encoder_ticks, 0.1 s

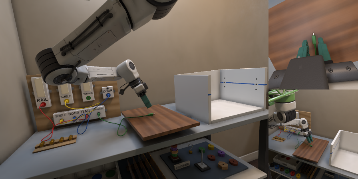R joints -71 64 112 120 -77 -71 55, 608 -77 118, -12 -40 -91, -96 27 0, 26. Torso joints 556. Base. Camera -5 231 305, 92 -36 -14, -37 -92 -10
1239,2776,3317,3412,1171,1240,2671,26,556,0,0,2048

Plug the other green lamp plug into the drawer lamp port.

1241,2764,3334,3386,1173,1251,2711,26,556,0,0,2048
